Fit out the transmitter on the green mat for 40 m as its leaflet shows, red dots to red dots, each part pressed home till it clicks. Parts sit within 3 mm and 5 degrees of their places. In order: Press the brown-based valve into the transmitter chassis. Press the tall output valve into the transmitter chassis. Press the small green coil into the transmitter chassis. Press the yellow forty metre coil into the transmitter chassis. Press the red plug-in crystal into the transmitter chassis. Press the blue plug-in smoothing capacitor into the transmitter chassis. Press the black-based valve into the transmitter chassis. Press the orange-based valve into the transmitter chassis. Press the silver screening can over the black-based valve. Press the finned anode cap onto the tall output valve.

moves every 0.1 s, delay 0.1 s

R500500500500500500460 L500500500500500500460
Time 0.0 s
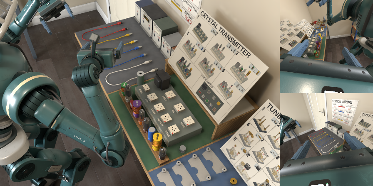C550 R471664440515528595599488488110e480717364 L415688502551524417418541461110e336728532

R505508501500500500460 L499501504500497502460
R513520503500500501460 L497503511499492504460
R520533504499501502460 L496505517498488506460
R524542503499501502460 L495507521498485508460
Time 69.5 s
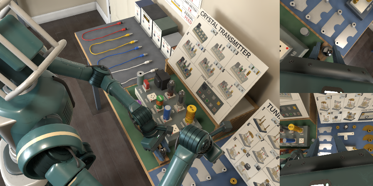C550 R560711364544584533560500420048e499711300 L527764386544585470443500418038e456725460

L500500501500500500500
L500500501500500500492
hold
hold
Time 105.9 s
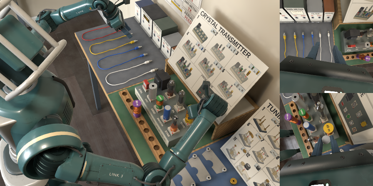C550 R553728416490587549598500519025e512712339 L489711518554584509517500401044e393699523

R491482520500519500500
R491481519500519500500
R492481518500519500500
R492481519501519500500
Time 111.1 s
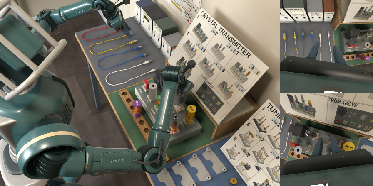C550 R545730443530586541582499443026e509715356 L489711518554584509517500401044e393699523

hold
hold
hold
hold
R499485500
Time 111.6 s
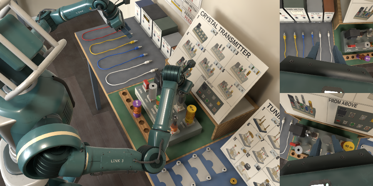C550 R545729443530586541582499443035e509715357 L489711518554584509517500401044e393699523

R495471498e503490506
R482467492
R469475485
R459482480e506493480
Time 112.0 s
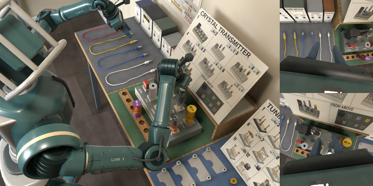C550 R538717440530586541582499443035e510712357 L489711518554584509517500401044e393699523

R455489478e509486472
R459494481e509482474
R469497485e507482479
R482499492
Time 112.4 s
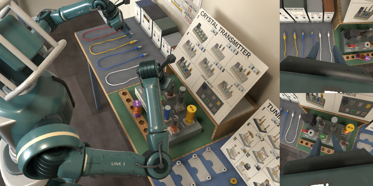C550 R522714433530586541582499442035e514706346 L489711518554584509517500401044e393699523

hold
hold
hold
hold
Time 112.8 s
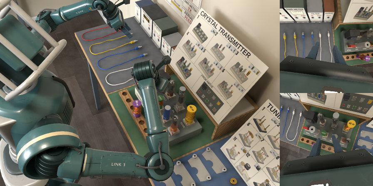C550 R520714432530586541582499442035e514705346 L489711518554584509517500401044e393699523

hold
hold
hold
hold
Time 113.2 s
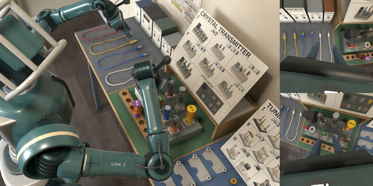C550 R520714432530586541582499443035e514705346 L489711518554584509517500401044e393699523

hold
hold
hold
hold
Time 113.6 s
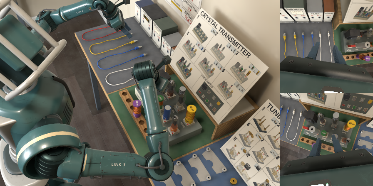C550 R520714432530586541582499443035e514705346 L489711518554584509517500401044e393699523

done
